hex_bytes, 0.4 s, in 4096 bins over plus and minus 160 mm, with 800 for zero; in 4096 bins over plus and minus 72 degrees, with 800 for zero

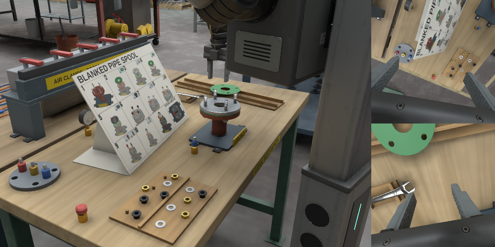R 127 424 1328, 0 100 0, 83 0 -56, 60. L -222 105 915, 1 100 0, 96 -1 -28, 110. Base. Camera 541, 0 42 91, 100 0 0

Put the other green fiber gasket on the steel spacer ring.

BE95C993080180982473C800800800800800800000800800800
